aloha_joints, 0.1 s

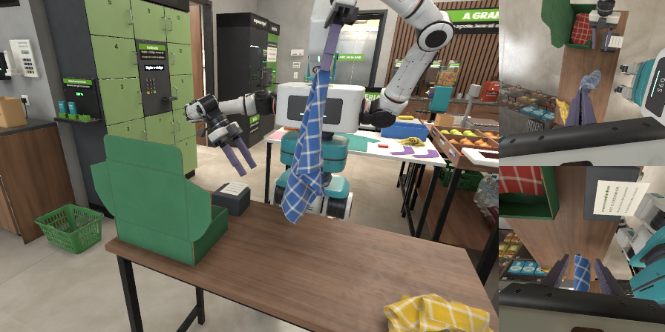R joints 65 66 -55 118 111 -77 -37, 392 -159 206, 0 60 -80, -100 6 5, 63. L joints 151 19 -97 74 134 -105 170, 382 65 545, 24 -10 -96, -92 -33 -19, 2. Torso joints 402. Base. Camera 1186 205 558, -85 -38 -36, -42 91 2
[2.630, 0.335, -1.688, 1.292, 2.341, -1.827, 2.970, 0.02, 1.139, 1.147, -0.968, 2.052, 1.931, -1.342, -0.639, 0.49, 0.402, 0.000, 0.000, 0.000]

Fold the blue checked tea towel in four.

[2.638, 0.330, -1.667, 1.319, 2.358, -1.818, 2.987, 0.03, 1.231, 1.108, -0.981, 2.068, 1.885, -1.468, -0.507, 0.49, 0.402, 0.000, 0.000, 0.000]
